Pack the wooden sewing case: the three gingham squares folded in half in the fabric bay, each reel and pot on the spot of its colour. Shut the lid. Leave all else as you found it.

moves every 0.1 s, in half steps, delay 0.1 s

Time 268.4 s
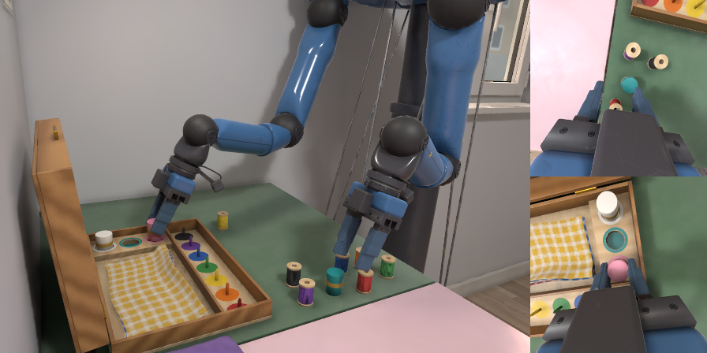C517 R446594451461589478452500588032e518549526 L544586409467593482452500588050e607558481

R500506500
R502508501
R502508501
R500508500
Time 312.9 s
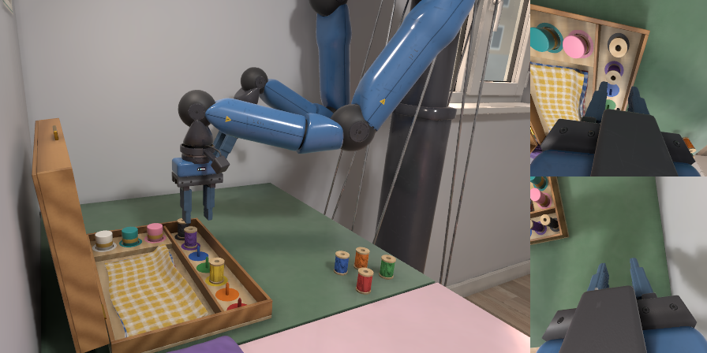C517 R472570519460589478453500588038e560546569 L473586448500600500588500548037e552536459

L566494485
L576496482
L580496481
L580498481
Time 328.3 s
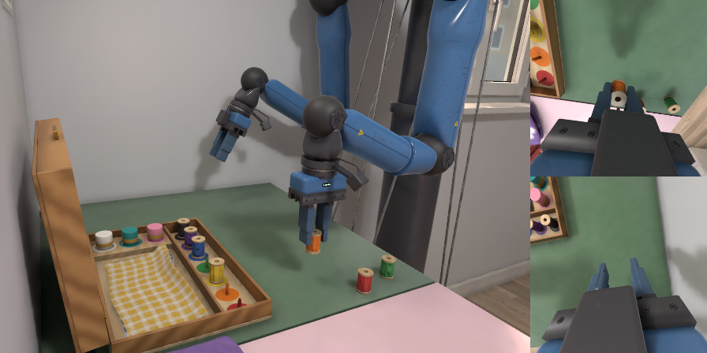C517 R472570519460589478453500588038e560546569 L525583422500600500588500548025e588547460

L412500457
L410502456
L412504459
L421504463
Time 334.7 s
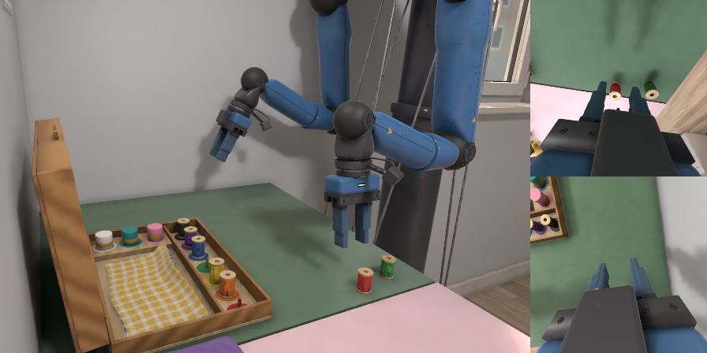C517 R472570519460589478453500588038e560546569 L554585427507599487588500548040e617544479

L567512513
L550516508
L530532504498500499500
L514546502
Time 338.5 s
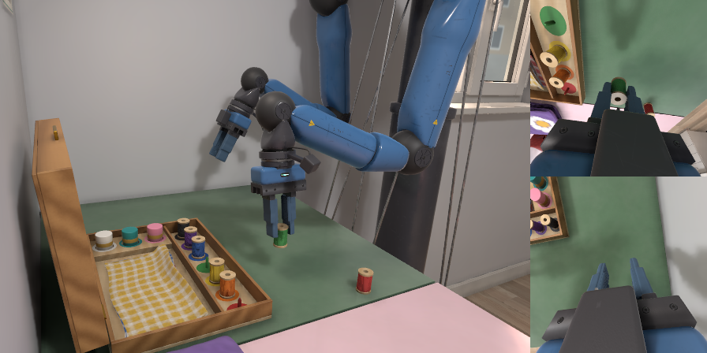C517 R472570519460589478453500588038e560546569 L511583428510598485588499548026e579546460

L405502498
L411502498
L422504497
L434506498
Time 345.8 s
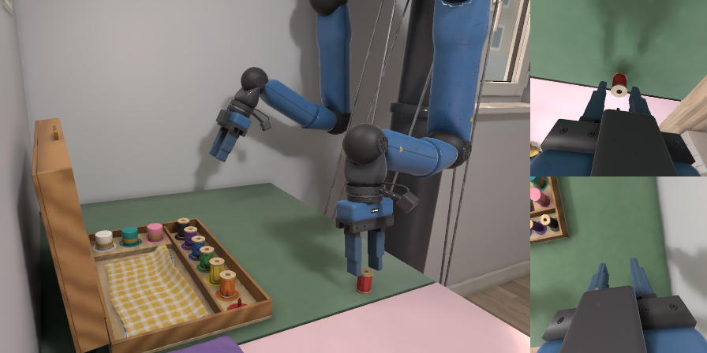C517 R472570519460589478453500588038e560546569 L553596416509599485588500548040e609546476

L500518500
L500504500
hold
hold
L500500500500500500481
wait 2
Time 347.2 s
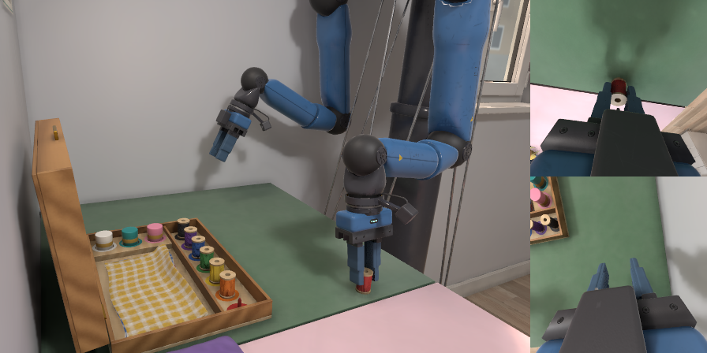C517 R472570519460589478453500588038e560546569 L554599416509599485588500548026e609546477

hold
L500496500
L500478500
L498458499
L496448499
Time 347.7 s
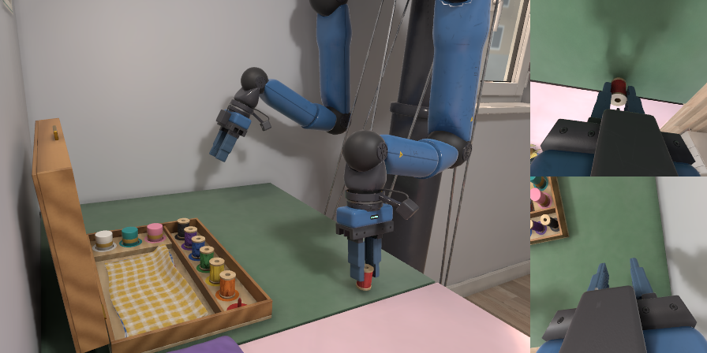C517 R472570519460589478453500588038e560546569 L553594416508598485588500548026e609546476

L491450495
L474462489
L453476483
L432484475
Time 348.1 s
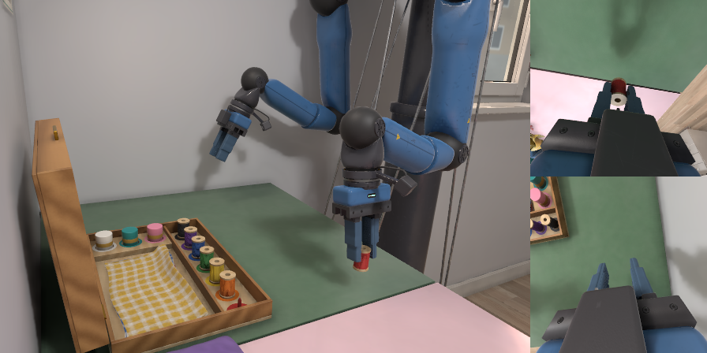C517 R472569519460589478453500588038e560546569 L548585414509598485588500548026e603547471

L418486467
L410490464
L410494466
L412496467
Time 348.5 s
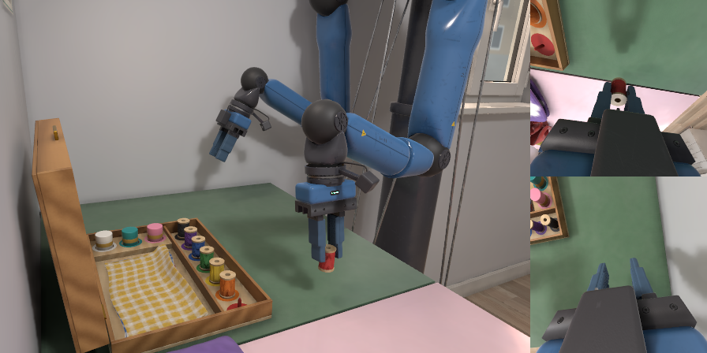C517 R472570519460589478453500588038e560546569 L529583406509598485588499548026e586547459

L415498468
L414500467
L412502465
L417504469
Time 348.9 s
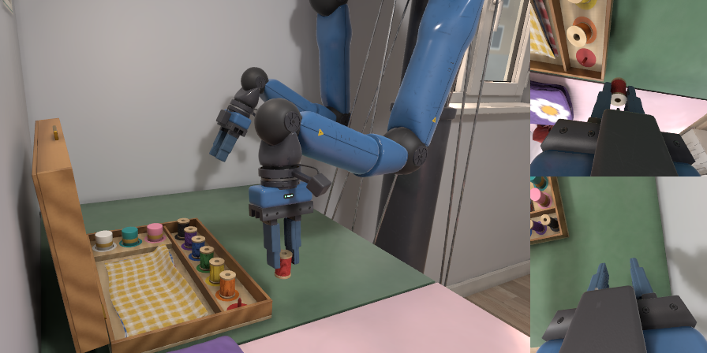C517 R472570519460589478453500588038e560546569 L509584398509598485588499548026e570542449

L430506474
L452512480
L470518488
L485526494
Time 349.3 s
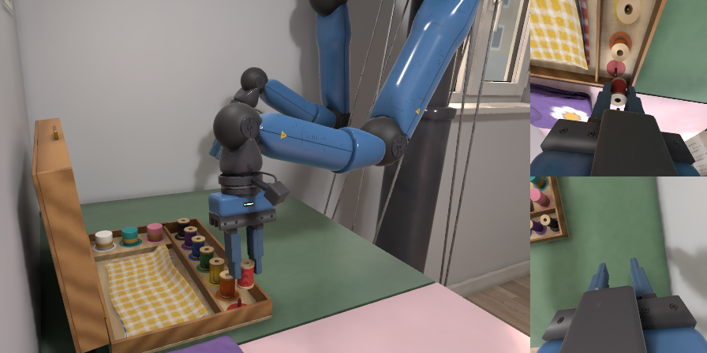C517 R472570519460589478453500588038e560546569 L498587394509598485588499548026e560537444

L494528498
L500518500
L500506500
hold
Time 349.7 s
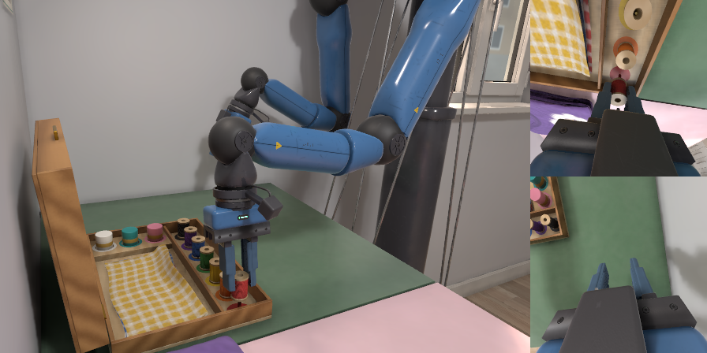C517 R472570519460589478453500588038e560546569 L497591393509599485588500548026e560537444

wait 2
L501500502
L503504503
L501506502
L500508500
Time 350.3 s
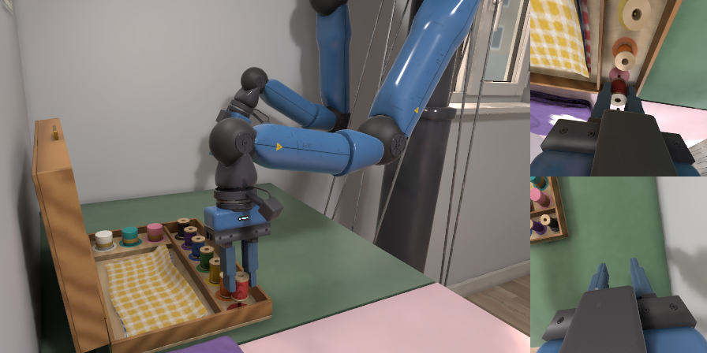C517 R472570519460589478453500588038e560546569 L497591394509598485588500548026e560537444

L500508500
L500510500
L502510501
L500508500
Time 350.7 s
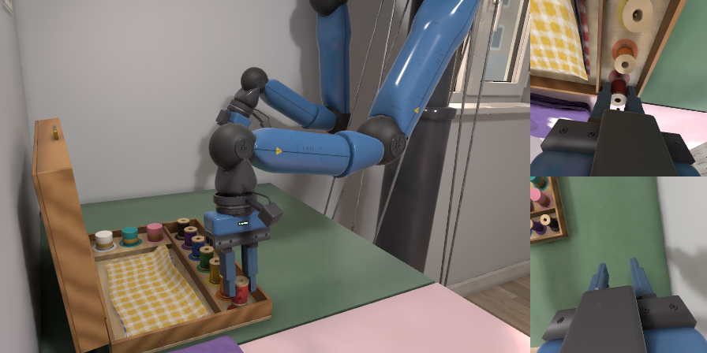C517 R472570519460589478453500588038e560546569 L497593394509598485588500548026e560537444

L500508500
L500508500
L500510500
L500510500
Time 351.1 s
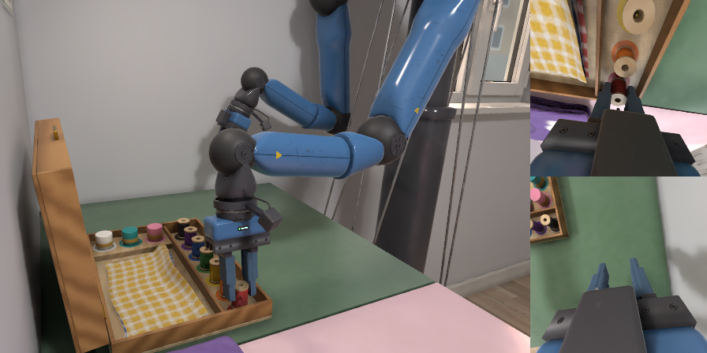C517 R472570519460589478453500588038e560546569 L497596394509598485588500548026e560537444

L500508500
L500506500
L502504501
hold
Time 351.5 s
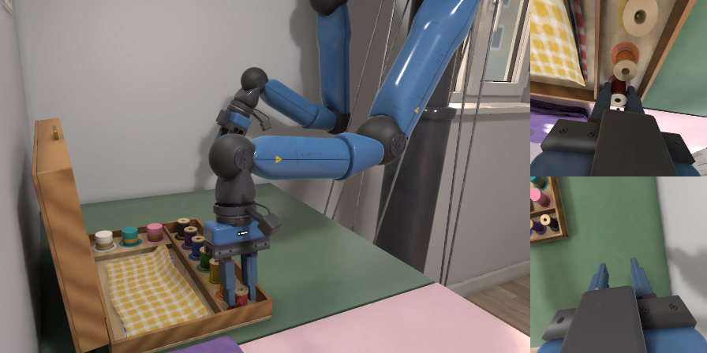C517 R472570519460589478453500588038e560546569 L497597394508598485588500548026e560537444

hold
hold
L500502500500500500514
hold
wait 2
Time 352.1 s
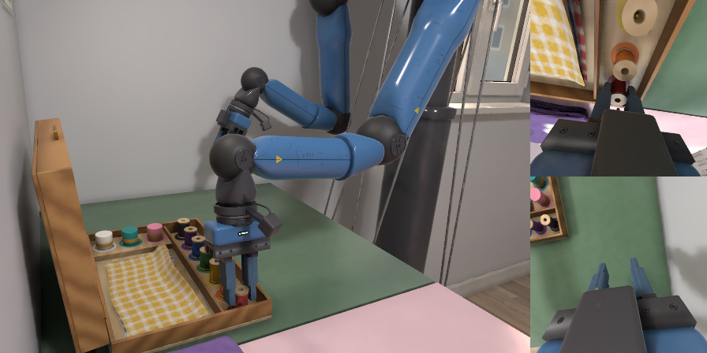C517 R472570519460589478453500588038e560546569 L497597394508598485588500548039e560537444

hold
L500498500
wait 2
L500494500
L500484500
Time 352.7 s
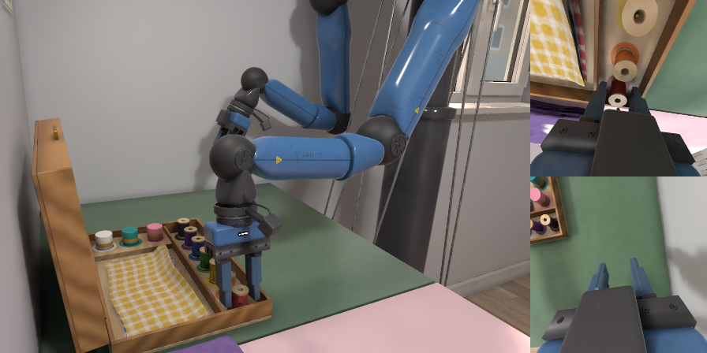C517 R472570519460589478453500588038e560546569 L497597394508598485588500548040e560537444

L499474502
L499466502
L497462503
L495462505
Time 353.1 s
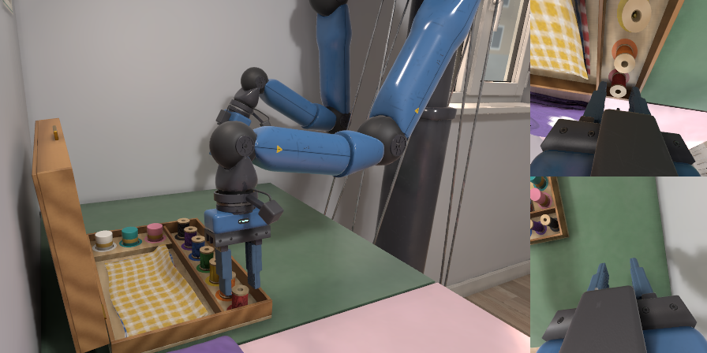C517 R472570519460589478453500588038e560546569 L497590394508598485588500548040e560537444

L492470506
L495480505
L497488503
hold
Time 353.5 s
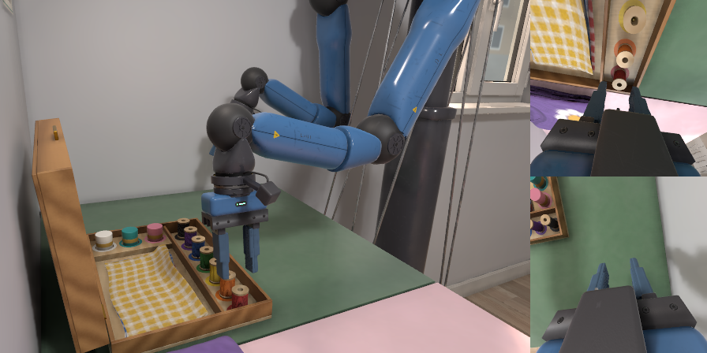C517 R472570519460589478453500588038e560546569 L496585395508598485588500548040e559537444

L500498500
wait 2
L496492501501494504526
L491484504502490509500
L488476505501486513500
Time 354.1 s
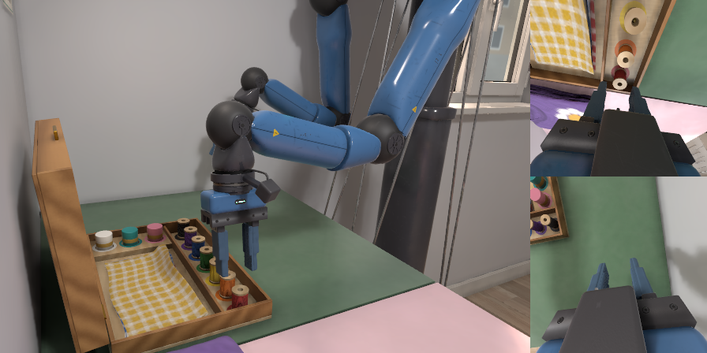C517 R472570519460589478453500588038e560546569 L495584395507599486586502550040e559537444

L484470506502480515500
L479466507503478518500
L478464506503478518500
L478462506501478517500
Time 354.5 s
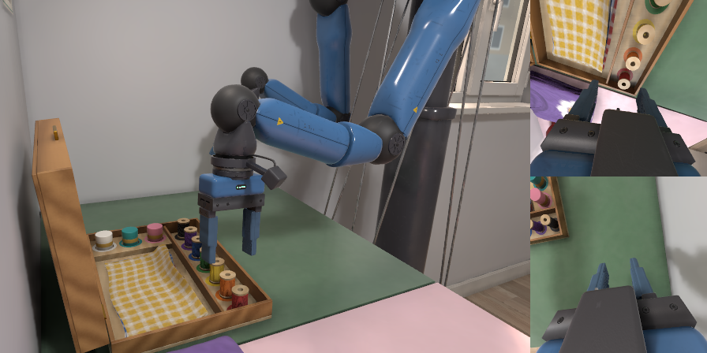C517 R472570519460589478453500588038e560546569 L491577397497599487577511562066e560537444

L473462507501478519500
L473462507503478519500
L473462507503478519500
L472462505501478519500
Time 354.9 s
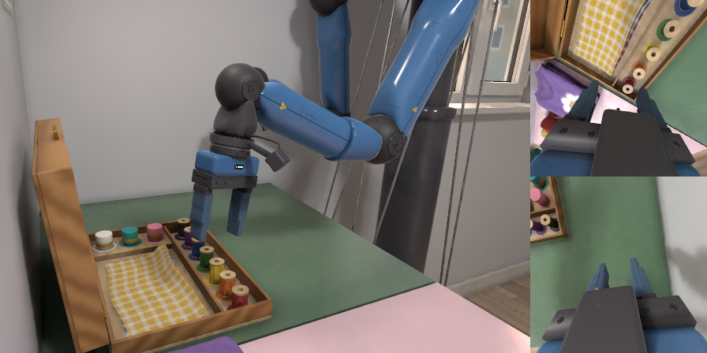C517 R472570519460589478453500588038e560546569 L485569398485598487563520575066e559537444

L469462506503478519500
L469460506503478518500
L470458504503476518500
L469458506504476516500
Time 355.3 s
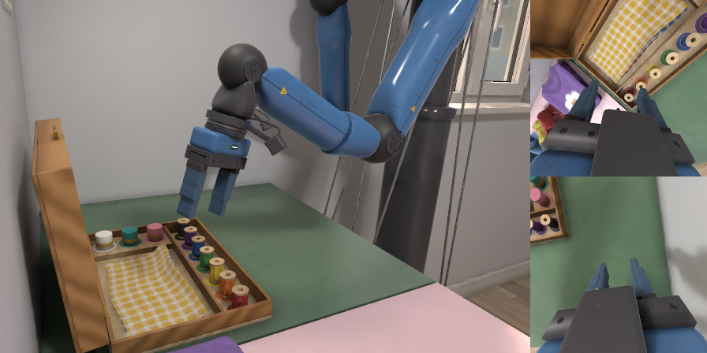C517 R472570519460589478453500588038e560546569 L478560399474595485546526585066e557536444

L469456508506474510500
L468454510509474507500
L468450510509474507500
L466448511509472507500
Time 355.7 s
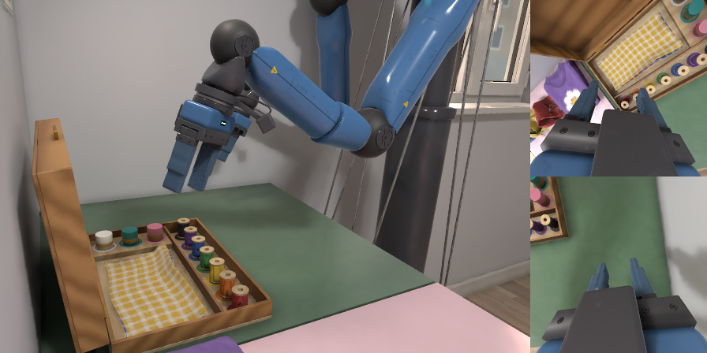C517 R472570519460589478453500588038e560546569 L471550401469594484526524593066e551532443

L464446511509472507500
L464446511509474507500
L464448511509474505500
L460450510509472505500
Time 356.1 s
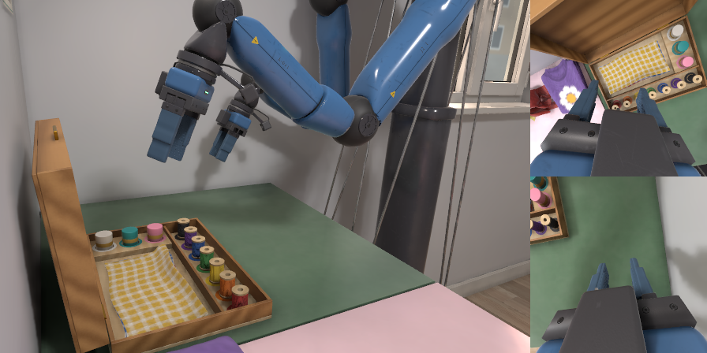C517 R472570519460589478453500588038e560546569 L464540403468593483507520598066e544527441

L456454508509472507500
L455460506509474507500
L453466504509474507500
L452474501509474507500
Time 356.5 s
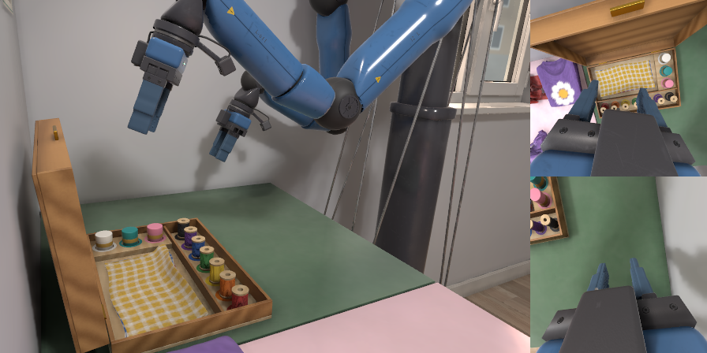C517 R472570519460589478453500588038e560546569 L454529405468593483483512598066e533517440

L450482501509474507500
L443492495510474501500
L437500489512476495500
L434504484510480493500
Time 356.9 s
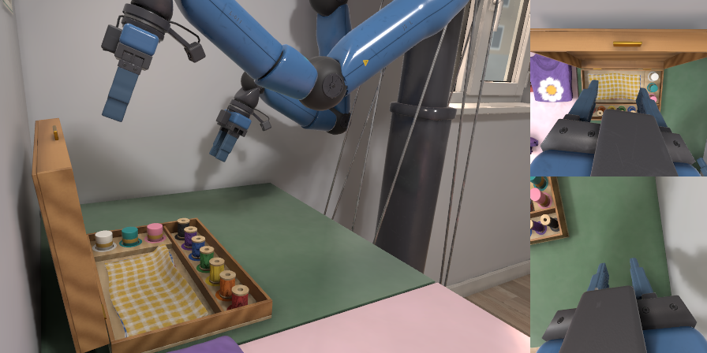C517 R472570519460589478453500588038e560546569 L441526404470594484463504593066e524505438

L438506483510484493500
L450504484508488494500
L468502489505492497500
L485500494
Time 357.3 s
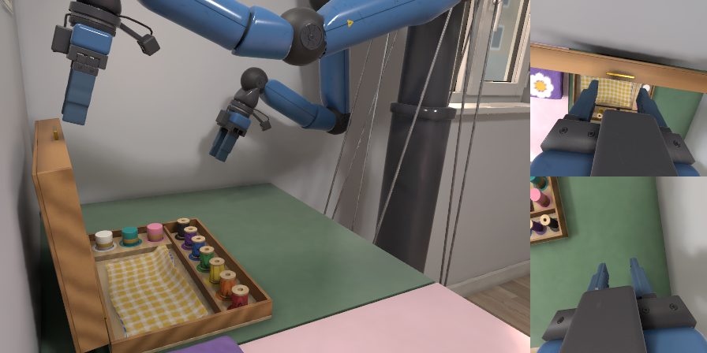C517 R471570519460589478453500588038e560546569 L429527400477597487453501588066e515486435

L497500497
L500500500500500500500
hold
hold
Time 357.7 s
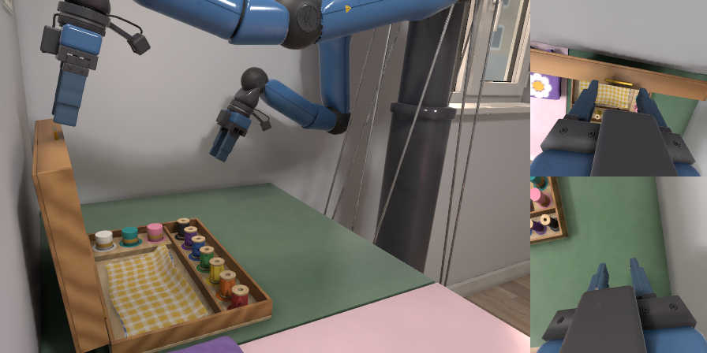C517 R472570519460589478453500588038e560546569 L428528400477597488452500588066e515485435

hold
L499504498
L499508498499502502500
L499508498
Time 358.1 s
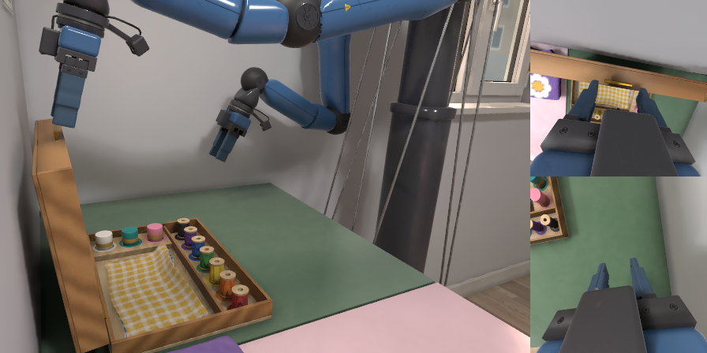C517 R472570519460589478453500588038e560546569 L428528400477596488453500588066e515485435

L499510498500500500500
L496510499
L496510499
L498510499
